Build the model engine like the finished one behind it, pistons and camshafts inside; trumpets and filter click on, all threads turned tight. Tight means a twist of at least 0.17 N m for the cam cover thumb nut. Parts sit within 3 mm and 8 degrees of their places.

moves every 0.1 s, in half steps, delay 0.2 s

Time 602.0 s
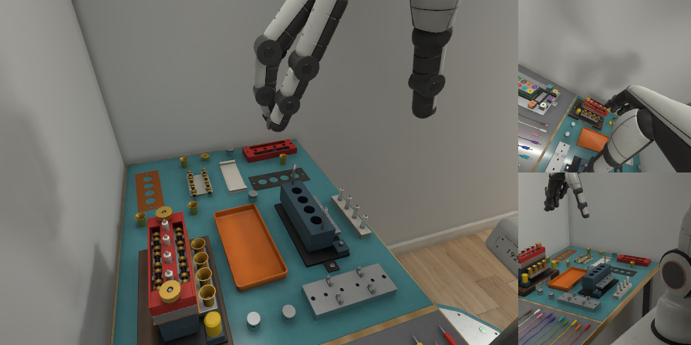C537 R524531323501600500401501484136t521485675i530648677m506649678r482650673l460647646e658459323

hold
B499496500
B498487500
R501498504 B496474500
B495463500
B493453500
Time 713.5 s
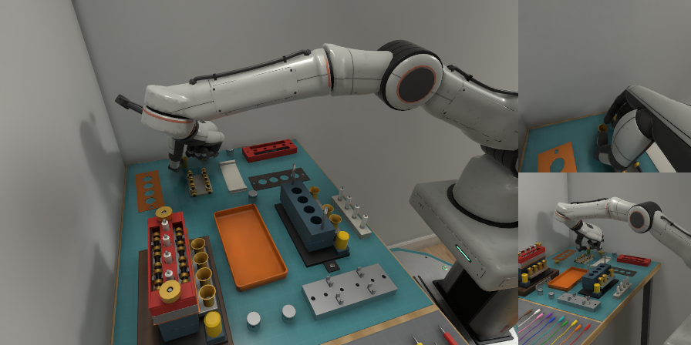C537 R450610414471594518538494592008t524545655i525588657m509562605r486558594l469556584e562539381

Rt500503500i500495500
Rt500500499i500499499
Rt501502498i501497498m500500498r500500497l501500498
R504496499i501496498m500500496r500500496l501500497
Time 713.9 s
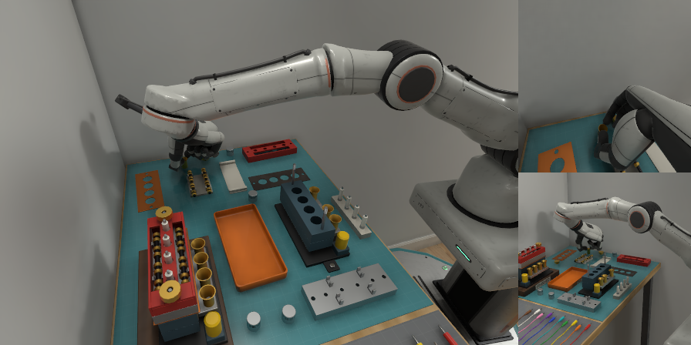C537 R450610414471594518538494592004t524548655i525584658m509562605r486558594l469556584e562539381

R511476494501498502500t500504498i500495498m500500495r500500496l501500496
R521452488501496502500i500495498m500500495r500500496l500500496
R540440480500492500500t500505498m500500496r500500496l500501497
R558438470499490498500t500506498i501494497m500500496r500500496l500501497
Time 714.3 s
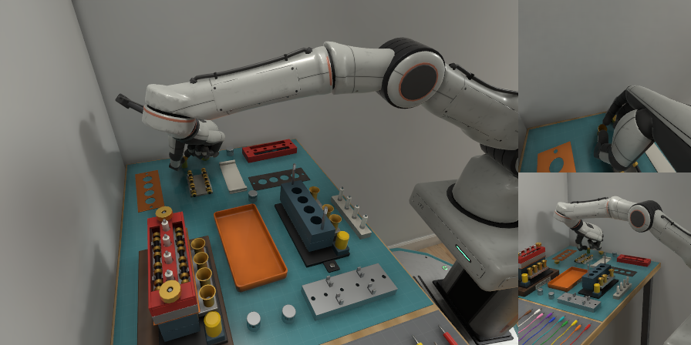C537 R451607413471594518537494593004t525547654i525583657m509562600r486557590l470556580e565534380

R570438463500488500500i501493497m500500496r500501496l501501497
R580436455500484500500t501507497m500500496r499501496l500501497
R587438455499480498500t501508497i501492496m500501496r499501497l500501497
R589442453499478498500t501509497i502491496m500501497r499501497l500501498
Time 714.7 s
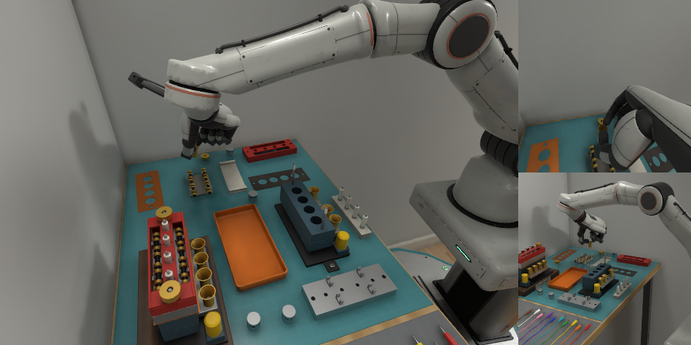C537 R464594406469594515529494596004t524548654i525583657m509562595r486558585l470557576e583512379

R592444451500478497500m500501497r500502497l500501498
R595448448500476497500
R596456450500476497500
R598460449499476498500t501509496m500501499r500502499
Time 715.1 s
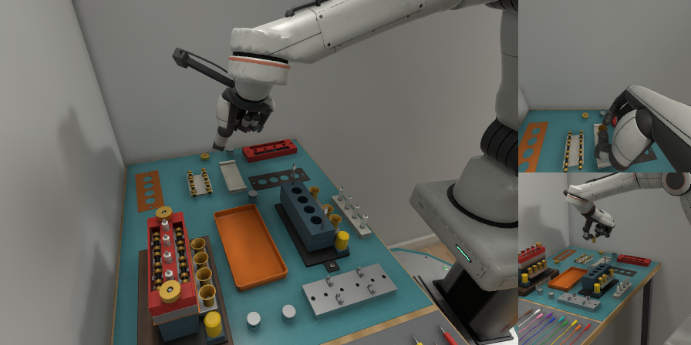C537 R484581394466594509511494599004t524548655i526583657m509563590r486559581l469559573e607496379

R599468447497476497500
R602476445499476496500
R601490446500476497500
R601508443500478497500
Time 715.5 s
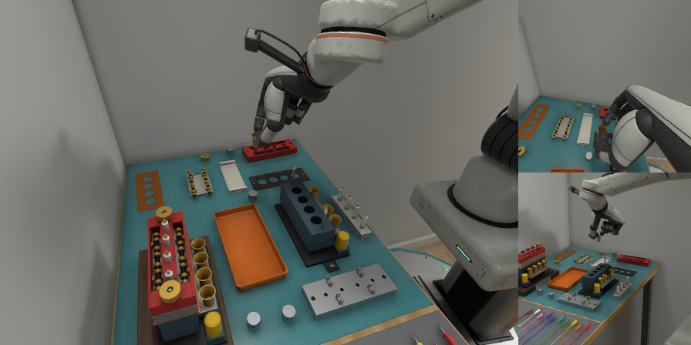C537 R505573382465594502493495600005t524548655i526583657m509564589r486561580l469559573e631489384

R593534450497480497500
R577560458497482497500
R553572470499486496500
R533578481499490496500
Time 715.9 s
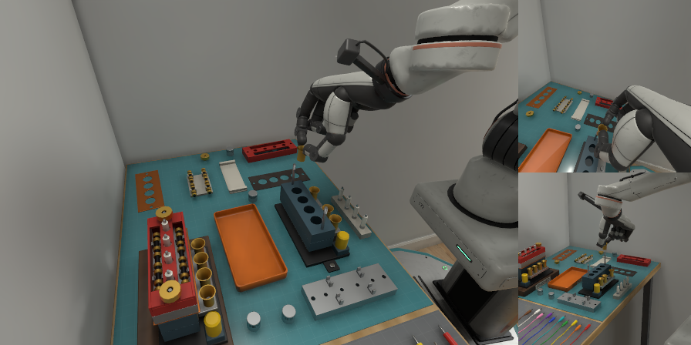C537 R526578370465594497476494597005t524548655i526583657m509564589r486561580l469559573e646488391

R516570492499494498500
R509558498
R503538500
R500516500
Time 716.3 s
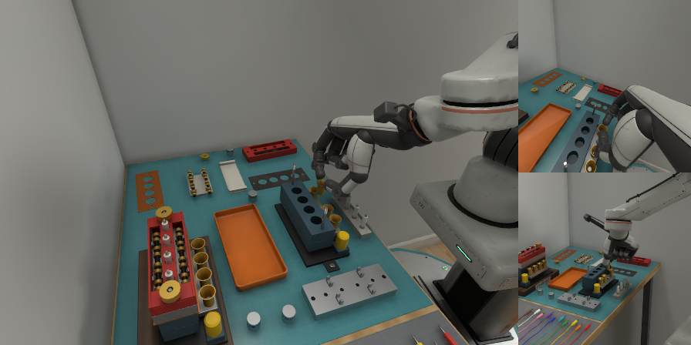C537 R533594366466594495470494595005t524548655i526583657m509564589r486561580l469559573e644488390

hold
Rt501506497i501493496r499500499
Rt500504498i500495497
Rm500499501r499500500
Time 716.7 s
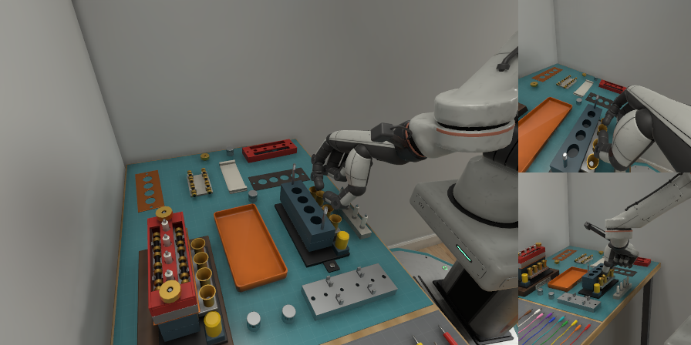C537 R533597366466594495470495595005t524548655i526583657m509564589r486561580l469559573e643488389

Rr500500501l501500501
R500500503i501496498m500499502
hold
hold
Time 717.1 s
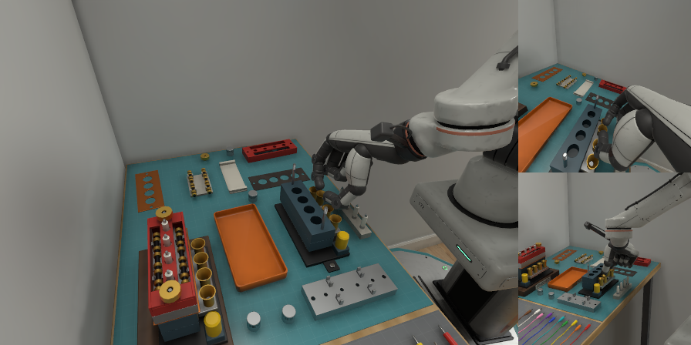C537 R533597366466594495470495595005t524547655i525583657m509563590r485561580l469559573e643488389

hold
R500498500500500497500
R498498501501500489500
R498500501501500489500
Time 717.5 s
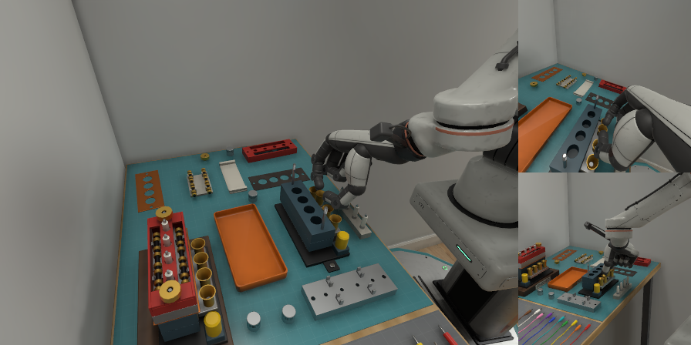C537 R533598366467594495470495595004t524547655i526583657m509563591r486561581l469559573e643488389

R500506500
R501510502
R501510502500500500500
R501510502
